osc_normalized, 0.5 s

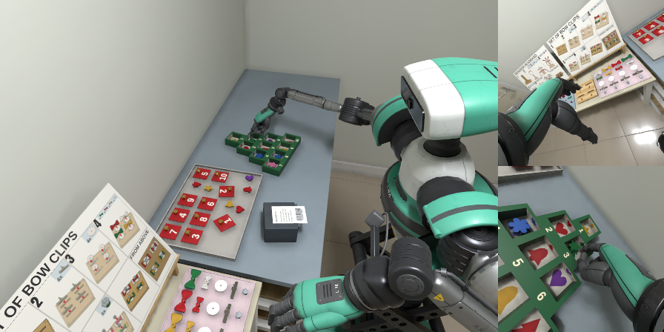R 481 -650 30, -13 -1 -99, 99 4 -13, 0, tips 32 78 95, 28 110 122, 5 40 64, -10 37 59, -22 38 55. L 365 379 360, -1 0 -100, -100 1 1, 96, tips 15 12 123, 21 -106 124, 4 -106 125, -13 -107 122, -28 -104 102. Base. Camera 446 653 928, 6 -76 -64, -100 -8 0

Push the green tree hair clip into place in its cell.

[-0.004, 0.001, 0.084, 0.000, 0.000, 0.000, 1.00, 0.000, 0.000, 0.000, 0.000, 0.000, 0.000, 0.000, 0.000, 0.000, 0.000, 0.000, 0.000, 0.000, 0.000, 0.000, 0.000, 0.000, 0.000, 0.000, 0.000, 0.000, -1.00, 0.000, 0.000, 0.000, 0.000, 0.000, 0.000, 0.000, 0.000, 0.000, 0.000, 0.000, 0.000, 0.000, 0.000, 0.000, 0.000, 0.000, 0.000]
